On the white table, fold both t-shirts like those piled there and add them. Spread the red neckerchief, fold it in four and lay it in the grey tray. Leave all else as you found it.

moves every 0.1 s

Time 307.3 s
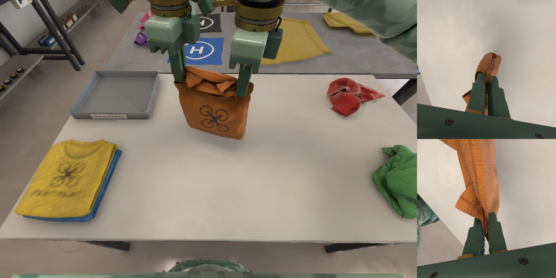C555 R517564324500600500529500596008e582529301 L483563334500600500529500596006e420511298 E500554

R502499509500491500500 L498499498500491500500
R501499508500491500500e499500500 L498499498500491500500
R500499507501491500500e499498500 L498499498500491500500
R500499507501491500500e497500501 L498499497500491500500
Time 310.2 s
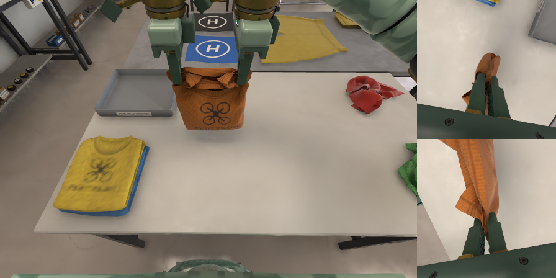C555 R517563332500600500499500600008e582530303 L481563332500600500499500600006e421507296 E500554

B491555501
B490558501
B490559500
B490560500
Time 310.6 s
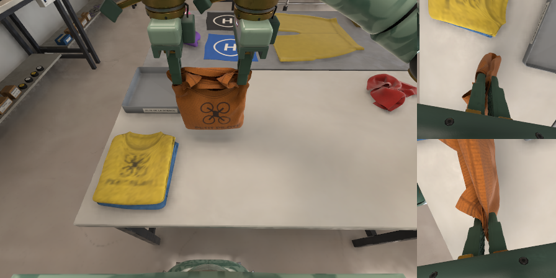C555 R517563332500600500499500600008e579530302 L481563332500600500499500600006e419507296 E500554

B490559500
B490558500
B491556501
B491553501
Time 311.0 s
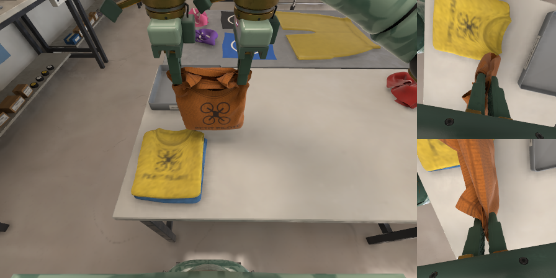C555 R517563332500600500499500600008e582530303 L481563332500600500499500600006e421507297 E500554

R500500500 B492549500
B493544500
B494538500
B494532500
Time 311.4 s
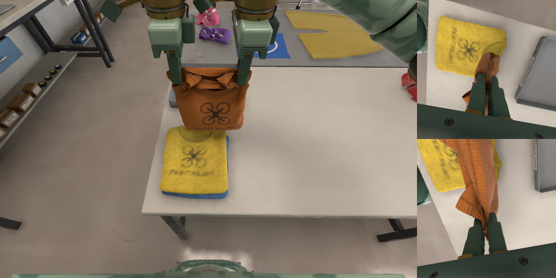C555 R517564332500600500499500600008e581530302 L481563332500600500499500600006e420507296 E500554

B496526500
B497518500
B498511500
hold
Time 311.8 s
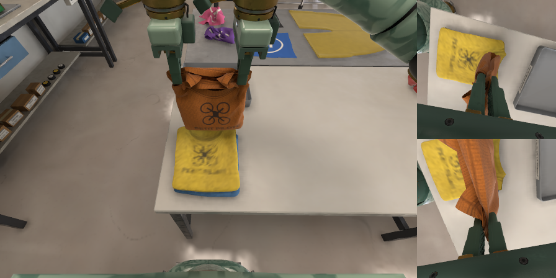C555 R517564332500600500499500600008e579530302 L481563332500600500499500600006e419507296 E500554

hold
hold
hold
hold
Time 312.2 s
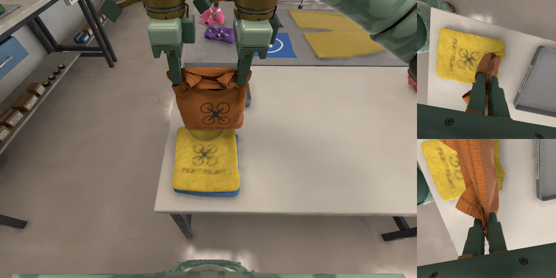C555 R517564332500600500499500600008e579530302 L481563332500600500499500600006e419507296 E500554

hold
hold
R499499494 L499499494
R499499489 L498499489
R499499486 L498499486
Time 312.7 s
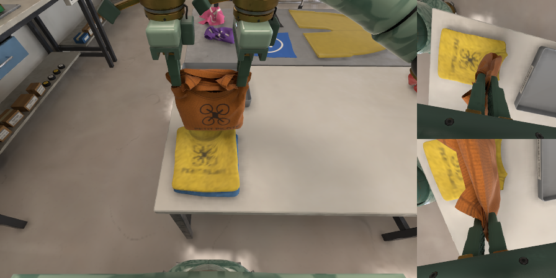C555 R517564330500600500499500600008e580529302 L481563330500600500499500600006e417506295 E500554

R499500486 L498499486
R498500486 L498499486
R498499486 L497499486
R498499485 L497499485
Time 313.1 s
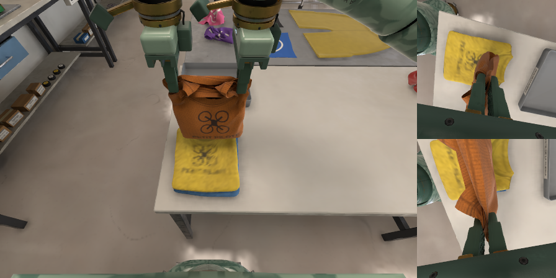C555 R516564325500600500499500600008e581528301 L480563324500600500499500600006e414505294 E500554

R498499485 L498499485
R498499484 L498499485
R498500484 L498499485
R498500484 L498499484
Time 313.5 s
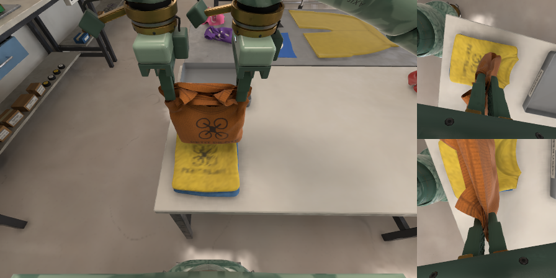C555 R515564318500600500499500600008e583527301 L479563318500600500499500600006e411504292 E500554

R498499484 L498499483
R499499484e500500500 L498499483
R498500483 L498500483
R498500482 L498500483
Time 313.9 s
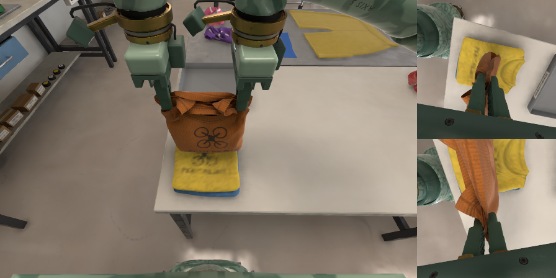C555 R514563312500600500499500600008e583526300 L478563311500600500499500600006e409502290 E500554

R498500482 L498500482
R499501481 L498500481
R499501480 L498501481
R498501480 L498502481
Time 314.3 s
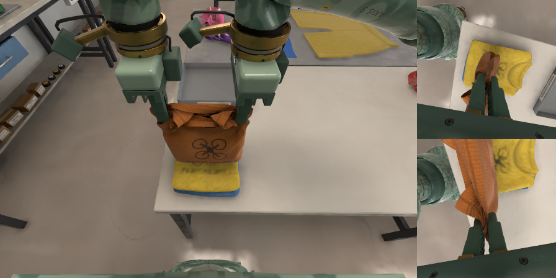C555 R514564304500600500499500600008e584524300 L477563304500600500499500600006e407501289 E500554

R498502481 L498502480
R498503481 L498502480
R499503481 L499503481
R499504482e498502501 L499504483
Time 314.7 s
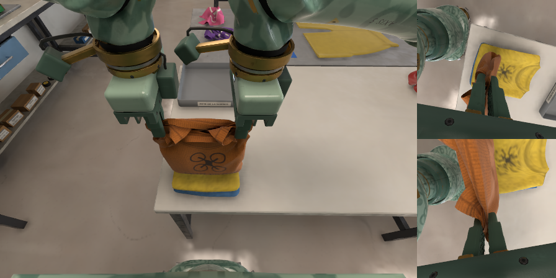C555 R513565296500600500499500600008e584523300 L477564296500600500499500600006e405499287 E500554

R499505483e497503501 L499505483
R499509484e497504501 L498508484
R499512484e497507502 L498512484
R499515487e497512503 L499515487
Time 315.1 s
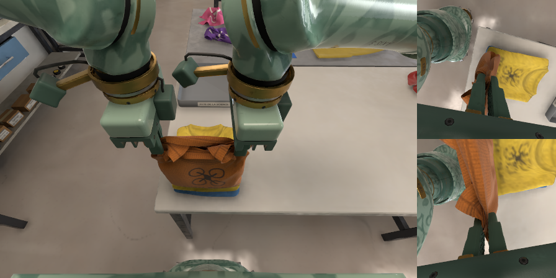C555 R512569290500600500499500600008e583525301 L476568289500600500499500600006e405500287 E500554

R500515492499500500500 L500516493499500500500
R501514500498500500500 L500515500498500500500
R501513507496500500500 L500513507496500500500
R500512513496500500500 L500512513496500500500
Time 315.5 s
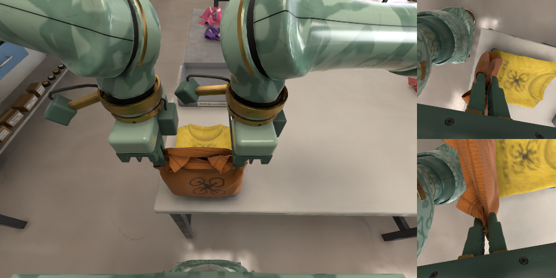C555 R512575289500600497500503600008e583531301 L476574289500600497500503600006e405504290 E500554

R500511516496499500500 L500511516496500500500
R500507511 L500507511
R501502504499500500500
hold
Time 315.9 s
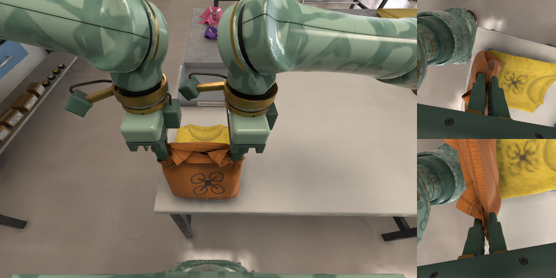C555 R512578293500600493500507600008e584535301 L476577293500600493500507600006e405508291 E500554

hold
R500500499
R500501501 L500501502499499500500
R500506507498499500500 L501505507498499500500
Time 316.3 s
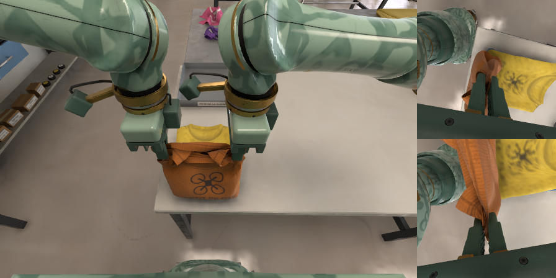C555 R513578293500600493500507600008e584535301 L476578293500600493500507600006e405508291 E500554

R500510513496499500500 L501510512496500500500
R500512515496500500500 L500512515496500500500
R501512514496500500500 L500513514496500500500
R501512513496500500500 L500512513496500500500
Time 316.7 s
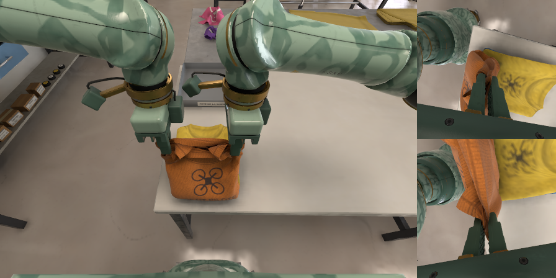C555 R512582298500599488500512599008e584540301 L476582298500599488500512599006e406513294 E500554

R501512513496500500500e498516499 L501512513496500500500
R501512514497499500500 L501512513496500500500
R500513513496499500500 L501512513497499500500
R500512513496500500500 L501512513497499500500
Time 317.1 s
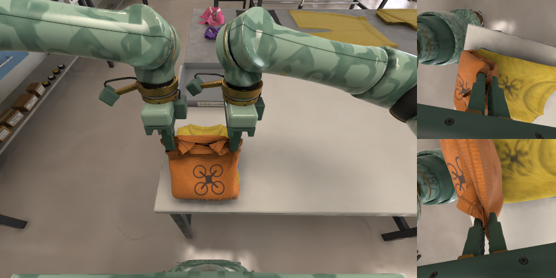C555 R513589305500598482499518598008e583546301 L477588305500598482500518598006e408518296 E500554

R501512513496500500500 L500513513496500500500
R501512513497500500500 L500512513496500500500
R501512513497500500500 L501512512496500500500
R501511512497500500500 L501511512497500500500
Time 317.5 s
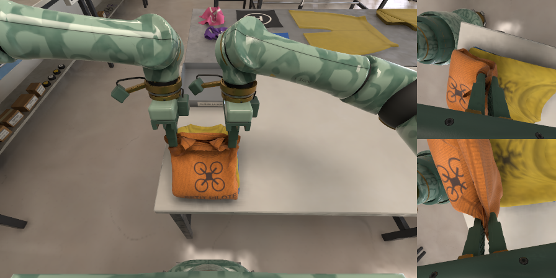C555 R513594311500597476500524597008e581550301 L477593311500597476500524597006e411523299 E500554

R501511512496500500500 L501511512497500500500
R501510512496500500500 L501511512496500500500
R501511512496500500500 L501511512496500500500
R500510512497499500500 L501511512497500500500
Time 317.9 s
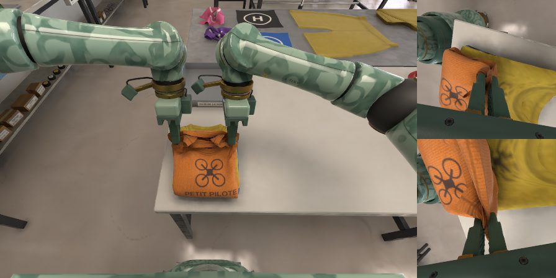C555 R514599316500595470500530595008e578553301 L478598316500595470500530595006e415528301 E500554

R500510512497499500500 L501510512497499500500
R501510512497500500500 L501510511496499500500
R501510511496500500500 L501509511496500500500
R501509511496500500500 L501510511497500500500
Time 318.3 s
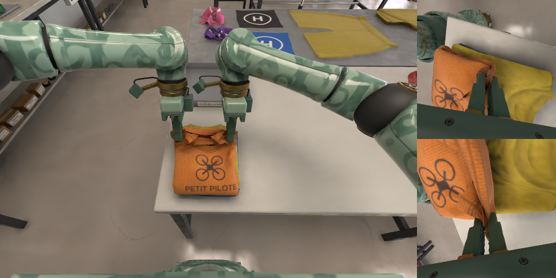C555 R514604321500594465500535594008e574555301 L478603321500594465499535594006e419532302 E500554

R501509511497500500500 L500509511497500500500
R501509510497500500500 L500509511497500500500
R501509511497500500500 L501509511497500500500
R500508511497500500500 L501509510497500500500
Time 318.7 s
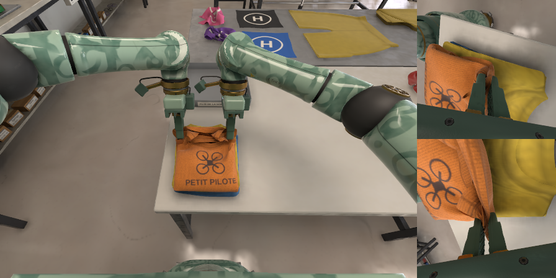C555 R514608326500592460500540592008e570557302 L478607326500592460500540592006e424537303 E500554

R500508510497500500500 L501508510497500500500
R500508509497500500500 L501507510497500500500
R501508510498500500500 L501508510498500500500
R501507510498499500500 L500508510498500500500
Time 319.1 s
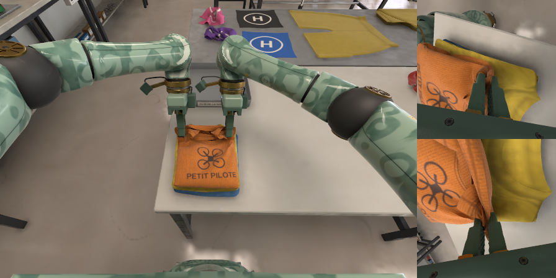C555 R514611330500590457500543590008e564558302 L478610330500590457500543590006e430541304 E500554

R500507509498499500500 L500507509498500500500
R500507509498500500500 L500506509498500500500
R501506508498500500500 L500506507498500500500e514513500
L500504504
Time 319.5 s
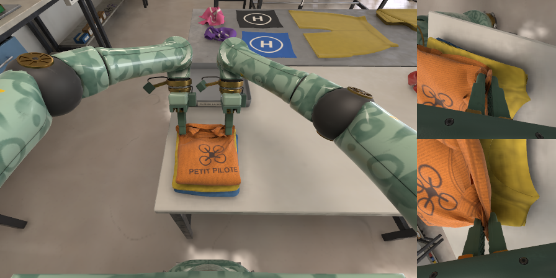C555 R515614334500588453499547588008e557558302 L478613334500588453500547588006e436545304 E500554

hold
hold
hold
R500498502500501500516 L500498501500500500518
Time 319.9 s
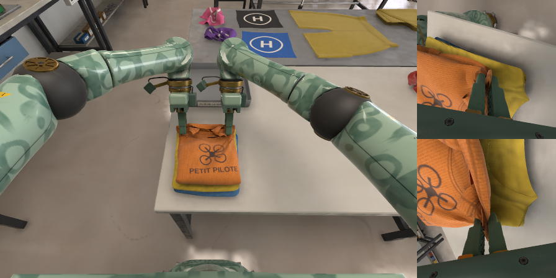C555 R515614335500588453499547588008e556558302 L478614335500588453500547588006e437546304 E500554

R500496504 L500496503
hold
L501498500
hold
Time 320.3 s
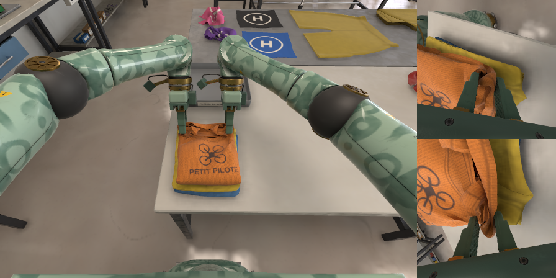C555 R515613336500588453500547588024e555557302 L478613335500588453500547588024e438546304 E500554

hold
hold
hold
R500498502501500500503 L500498502501500500503e501504500
R500497505502500500505 L500498505501500500505e503506499
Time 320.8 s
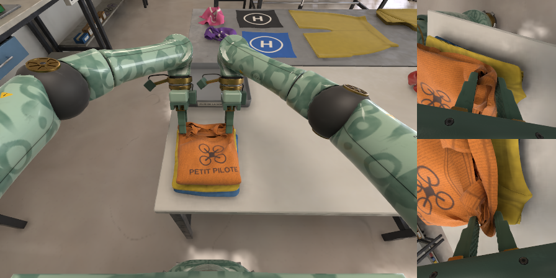C555 R515613336500589454500546589024e555557302 L479612336500589454500546589029e438546304 E500554

R499497507502500500500 L499498507502500500500e505504501
R500497508503500500506 L499498508e506503499
R500497509504500500500 L499497509503500500500e504502500
R500497510505500500500 L500497509505500500500e501501501
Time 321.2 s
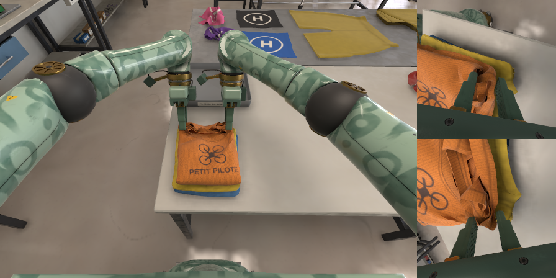C555 R515612340500591457500543591030e553555302 L478611340500590457500543590029e440548304 E500554

R499496511506500500500 L500497510506500501500
R499496511507500500500 L500497511507500500500
R500496510507500500500 L501496510507500500500
R501496509507500500500 L500495509508500500500
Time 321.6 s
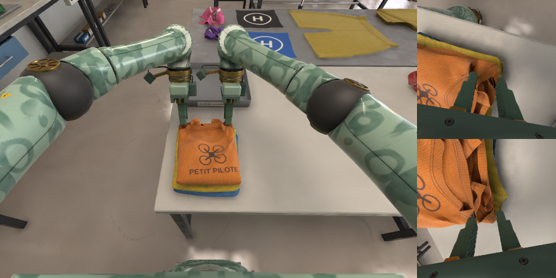C555 R514611345500594466500534594030e553554303 L479610344500594465500535594029e439547304 E500554

R501494508508500500500 L500494508508500500500
R500494506509500500500 L500494507508500500500
R500493505508500500500 L500493506508500500500
R500494504506500500500 L500493505507500500500
